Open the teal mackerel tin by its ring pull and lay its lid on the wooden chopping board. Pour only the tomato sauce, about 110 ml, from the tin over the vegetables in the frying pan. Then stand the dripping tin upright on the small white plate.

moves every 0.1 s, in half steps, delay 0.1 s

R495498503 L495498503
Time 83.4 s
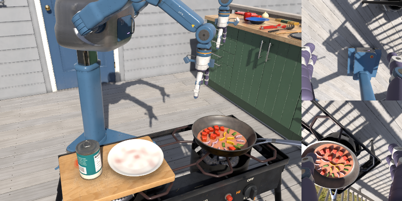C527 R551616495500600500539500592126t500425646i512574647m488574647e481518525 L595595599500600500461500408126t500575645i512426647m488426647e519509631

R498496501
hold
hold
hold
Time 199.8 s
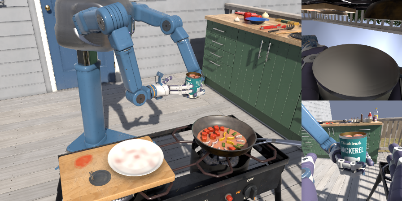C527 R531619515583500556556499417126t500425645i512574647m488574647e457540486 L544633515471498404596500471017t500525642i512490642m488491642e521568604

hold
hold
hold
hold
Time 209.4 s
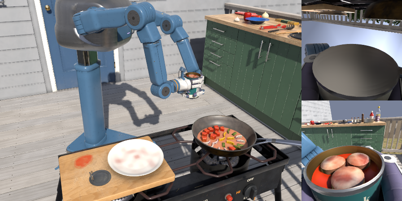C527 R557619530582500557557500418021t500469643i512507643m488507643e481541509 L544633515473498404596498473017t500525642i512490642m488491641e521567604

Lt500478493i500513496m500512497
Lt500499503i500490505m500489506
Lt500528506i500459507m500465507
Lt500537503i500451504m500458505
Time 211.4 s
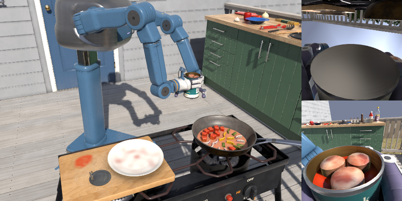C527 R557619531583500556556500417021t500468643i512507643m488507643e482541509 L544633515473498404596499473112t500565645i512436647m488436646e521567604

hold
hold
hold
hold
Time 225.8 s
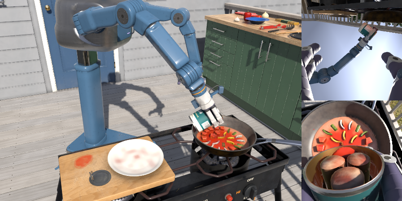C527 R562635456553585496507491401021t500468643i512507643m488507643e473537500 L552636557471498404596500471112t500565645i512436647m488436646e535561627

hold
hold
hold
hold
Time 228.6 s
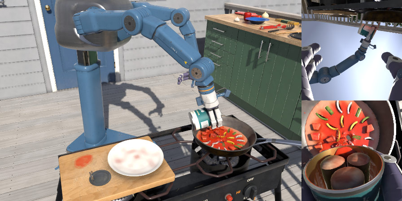C527 R560637455530595493510489401021t500468643i512507643m488507643e479545504 L552636557471498404596500471112t500565645i512436647m488436646e535561627

hold
hold
hold
hold
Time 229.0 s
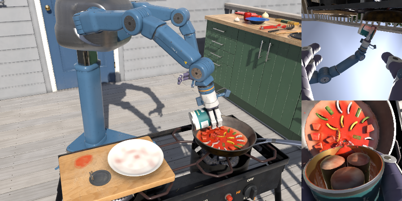C527 R560637455530595493510489401021t500468643i512507643m488507643e479545504 L552636557471498404596500471112t500565645i512436647m488436646e535561627

hold
hold
hold
hold
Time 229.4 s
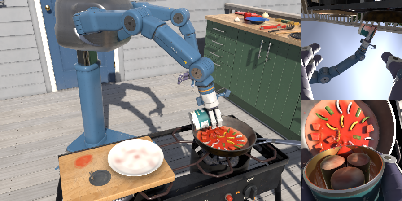C527 R560637455530595493510489401021t500468643i512507643m488507643e479545504 L552636557471498404596500471112t500565645i512436647m488436646e535561627

hold
R467516522
hold
R470516520
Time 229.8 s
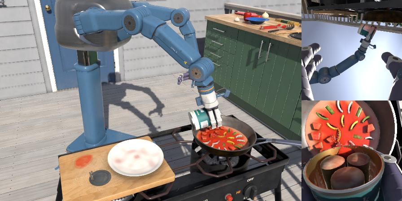C527 R560637456530595493510489401021t500468643i512507643m488507643e479545504 L552636557471498404596500471112t500565645i512436647m488436646e535561627

hold
hold
hold
hold
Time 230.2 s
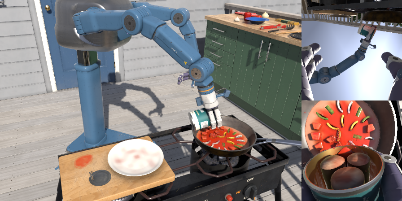C527 R560638456530595493510489401021t500468643i512507643m488507643e479545504 L552636557471498404596500471112t500565645i512436647m488436646e535561627

hold
hold
hold
hold
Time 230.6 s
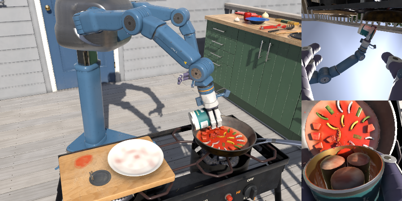C527 R560637456530595493510489401021t500468643i512507643m488507643e479545504 L552636557471498404596500471112t500565645i512436647m488436646e535561627

hold
hold
hold
hold
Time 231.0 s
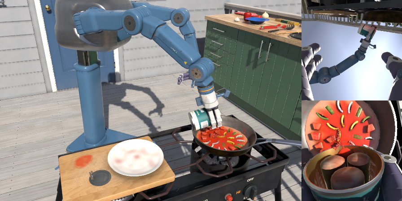C527 R560637456530595493510489401021t500468643i512507643m488507643e479545504 L552636557471498404596500471112t500565645i512436647m488436646e535561627

hold
hold
hold
hold
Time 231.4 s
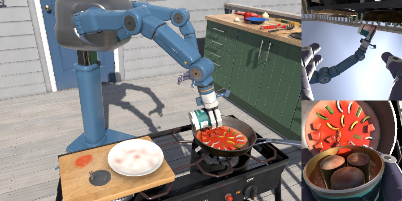C527 R560638456530595493510489401021t500468643i512507643m488507643e479545504 L552636557471498404596500471112t500565645i512436647m488436646e535561627

hold
hold
hold
hold
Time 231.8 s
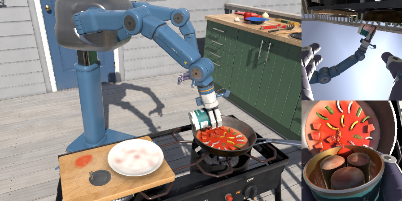C527 R560638456530595493510489401021t500468643i512507643m488507643e479545504 L552636557471498404596500471112t500565645i512436647m488436646e535561627

hold
hold
hold
hold
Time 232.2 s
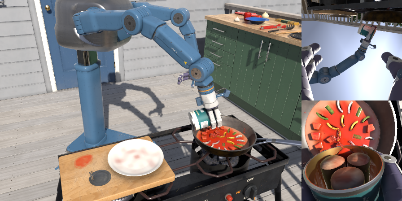C527 R560638456530595493510489401021t500468643i512507643m488507643e479545504 L552636557471498404596500471112t500565645i512436647m488436646e535561627

hold
hold
hold
hold
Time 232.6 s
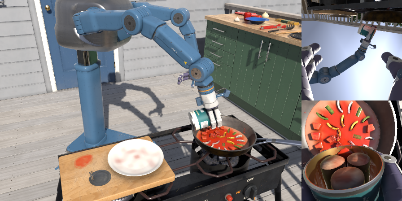C527 R560638456530595493510489401021t500468643i512507643m488507643e479545504 L552636557471498404596500471112t500565645i512436647m488436646e535561627

hold
hold
hold
hold
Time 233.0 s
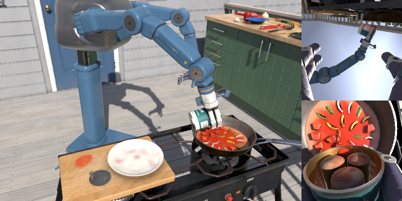C527 R560638456530595493510489401021t500468643i512507643m488507643e479545504 L552636557471498404596500471112t500565645i512436647m488436646e535561627

hold
hold
hold
hold
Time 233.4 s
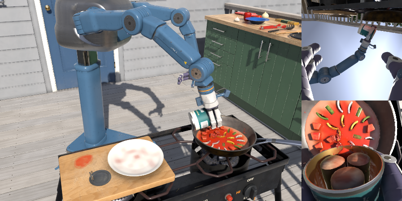C527 R560638456530595493510489401021t500468643i512507643m488507643e479545504 L552636557471498404596500471112t500565645i512436647m488436646e535561627

hold
hold
hold
hold
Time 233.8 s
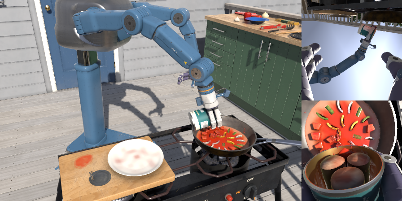C527 R560638456530595493510489401021t500468643i512507643m488507643e479545504 L552636557471498404596500471112t500565645i512436647m488436646e535561627

hold
hold
hold
hold
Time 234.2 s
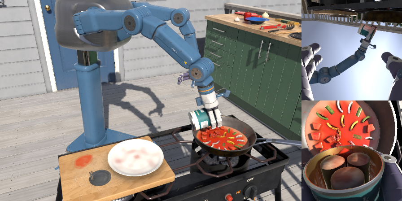C527 R560638456530595493510489401021t500468643i512507643m488507643e479545504 L552636557471498404596500471112t500565645i512436647m488436646e535561627

hold
hold
hold
hold
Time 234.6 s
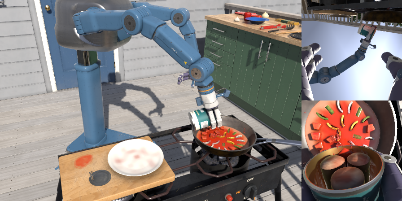C527 R560638456530595493510489401021t500468643i512507643m488507643e479545504 L552636557471498404596500471112t500565645i512436647m488436646e535561627

hold
hold
R472510519503500501500
R477506516504500495500
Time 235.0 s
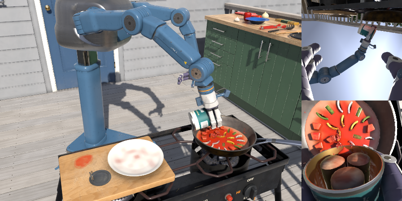C527 R560637456530595493510489401021t500468643i512507643m488507643e479545504 L552636557471498404596500471112t500565645i512436647m488436646e535561627

R484498512504500488500
R487490510505500481500
R492484507504500476500
R494484506503500475500
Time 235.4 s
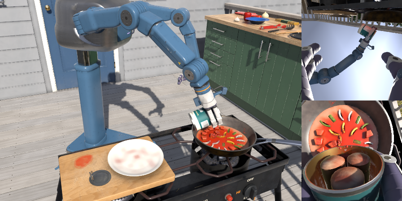C527 R561636456540591494509490401021t500468643i512507643m488507643e476540502 L552636557471498404596500471112t500565645i512436647m488436646e535561627

R494486506505500474500
R498484504504500472500
R497482502504498472500
R496482505504498472500
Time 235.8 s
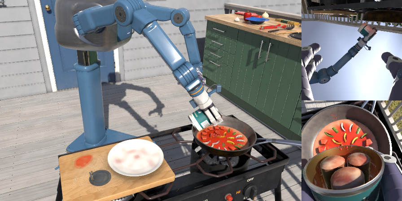C527 R562633457560580497506491401021t500468643i512507643m488507643e471535499 L552636557471498404596500471112t500565645i512436647m488436646e535561627

R496482505504500472500
R494484506504500472500
R493484504504500472500
R493484504504500472500
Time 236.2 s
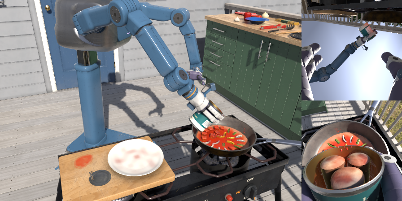C527 R563630457575566499505493400021t500468643i512507643m488507643e468535495 L552636557471498404596500471112t500565645i512436647m488436646e535561627

R495484503502500473500
R496482505502500473500
R496480505502500473500
R496480505504500472500
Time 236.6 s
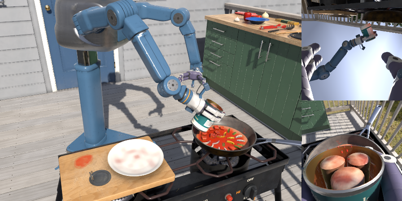C527 R564626457587549501504495400021t500468643i512507643m488507643e465537492 L552636557471498404596500471112t500565645i512436647m488436646e535561627

R494482501504500472500
R490482499502502473500
R486484497503502475500
R484484496503502475500
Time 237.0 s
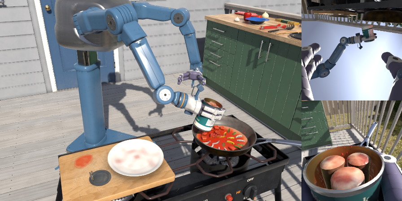C527 R564623456596529501502497400021t500468643i512507643m488507643e465541491 L552636557471498404596500471112t500565645i512436647m488436646e535561627

R480486494502502473500
R472486489502504473500
R454488479503506477500
R435490469502508480500
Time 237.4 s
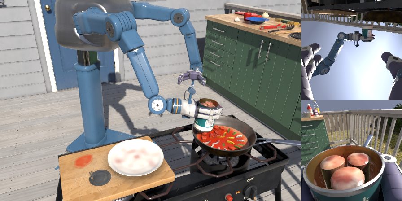C527 R560620454600508499499499400021t500468643i512507643m488507643e464547489 L552636557471498404596500471112t500565645i512436647m488436646e535561627

R419492463502508487500
R412496459500508496500
R410498459498508501500
R409498457498508501500
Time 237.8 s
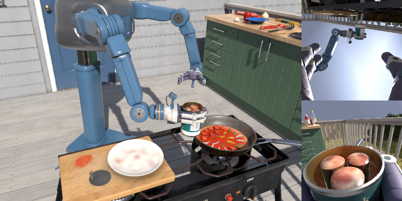C527 R543620445600500493493500400021t500468643i512507643m488507643e454549482 L552636557471498404596500471112t500565645i512436647m488436646e535561627

R409498457500508500500
R409498457501508502500
R409496457499508503500
R406496456498510501500
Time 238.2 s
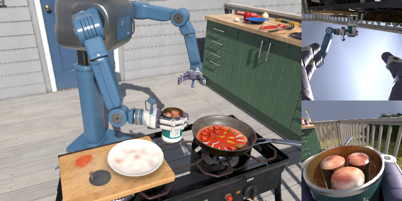C527 R525620436599500487487500401021t500468643i512507643m488507643e438549476 L552636557471498404596500471112t500565645i512436647m488436646e535561627

R405498459500508500500
R408500460501508502500
R412504459499508503500
R417508464498506501500
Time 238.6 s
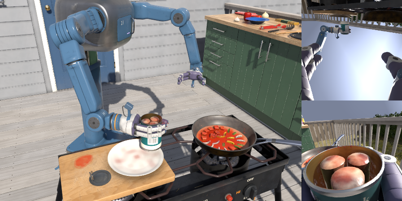C527 R505622426598500481481500402021t500468643i512507643m488507643e419552472 L552636557471498404596500471112t500565645i512436647m488436646e535561627

R435514474500504500500
R457516484
R480516494501502502500
R491512501
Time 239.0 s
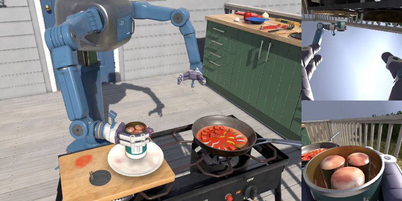C527 R494627420598500478478500402021t500468643i512507643m488507643e415556472 L552636557471499404596500471112t500565645i512436647m488436646e535561627

R495504503
hold
hold
hold
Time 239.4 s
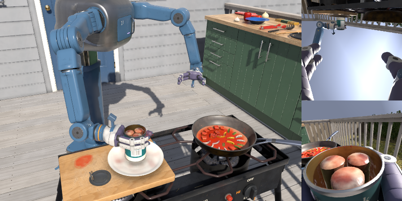C527 R494629421598500478478500402021t500468643i512507643m488507643e418558472 L552636557471498404596500471112t500565645i512436647m488436646e535561627

hold
R497492502
R498492501
R498490501
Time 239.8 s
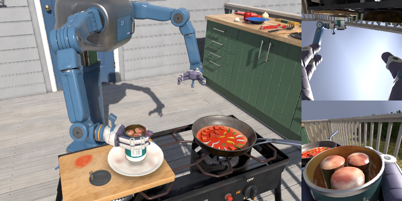C527 R494629420598500478478500402021t500468643i512507643m488507643e418558472 L552636557471498404596500471112t500565645i512436647m488436646e535561627

hold
hold
hold
hold
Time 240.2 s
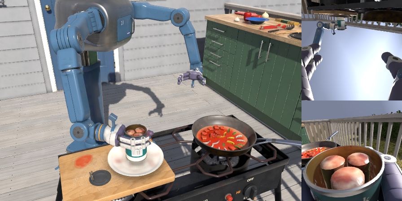C527 R494628420598500478478500402021t500468643i512507643m488507643e419558472 L552636557471498404596500471112t500565645i512436647m488436646e535561627

hold
hold
hold
hold
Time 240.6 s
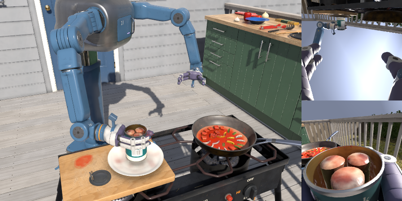C527 R494628420598500478478500402021t500468643i512507643m488507643e419558472 L552636557471498404596500471112t500565645i512436647m488436646e535561627

hold
hold
hold
hold
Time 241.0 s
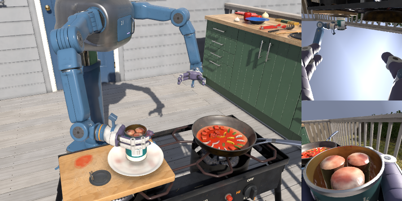C527 R494628420598500478478500402021t500468643i512507643m488507643e419558472 L552636557471498404596500471112t500565645i512436647m488436646e535561627

hold
R495494503
R495498503
R497502502
